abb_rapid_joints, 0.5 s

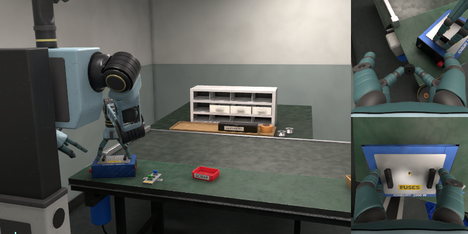R joints 33 -9 -39 70 14 -100 110, 468 22 77, 0 0 -100, 36 -93 0, 112, tips 19 -66 131, 19 66 131, -19 68 131, -19 -68 131. L joints -18 53 -22 128 19 -42 115, 420 194 100, 64 -30 -71, -43 -90 0, 112, tips 19 75 127, 19 -75 127, -19 -18 130, -19 18 130. Torso joints 742. Base. Camera -918 -730 591, 92 31 -22, 31 -95 -2
T_ROB_R: MoveAbsJ [32.5,-9.3,-39.4,69.8,14.0,-100.3,109.7], vmax, fine, tool0;
T_ROB_R: g_MoveTo 111.7;
T_ROB_R: Set_thumb [18.7,-65.8,130.8];
T_ROB_R: Set_index [18.6,65.6,131.2];
T_ROB_R: Set_middle [-18.6,67.8,130.7];
T_ROB_R: Set_ring [-18.6,-68.0,130.8];
T_ROB_L: MoveAbsJ [-17.7,52.8,-22.0,127.6,18.5,-41.9,115.3], vmax, fine, tool0;
T_ROB_L: g_MoveTo 111.7;
T_ROB_L: Set_thumb [18.6,74.9,127.1];
T_ROB_L: Set_index [18.6,-74.8,127.2];
T_ROB_L: Set_middle [-18.6,-17.8,130.2];
T_ROB_L: Set_ring [-18.6,17.9,130.0];
Set_torso [741.6];
Set_base [0.0,0.0,0.0];

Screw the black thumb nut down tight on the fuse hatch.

T_ROB_R: MoveAbsJ [29.0,1.4,-36.7,87.6,20.3,-100.0,99.8], vmax, fine, tool0;
T_ROB_R: Set_thumb [18.7,-65.7,131.6];
T_ROB_R: Set_index [18.6,65.7,130.9];
T_ROB_R: Set_middle [-18.6,66.4,130.6];
T_ROB_R: Set_ring [-18.6,-66.9,131.2];
T_ROB_L: MoveAbsJ [-7.3,36.6,-26.8,126.2,12.9,-65.5,123.9], vmax, fine, tool0;
T_ROB_L: Set_thumb [18.6,75.0,127.1];
T_ROB_L: Set_index [18.6,-75.1,127.0];
T_ROB_L: Set_middle [-18.6,-1.1,123.3];
T_ROB_L: Set_ring [-18.6,1.3,123.2];
Set_base [0.1,0.0,0.0];
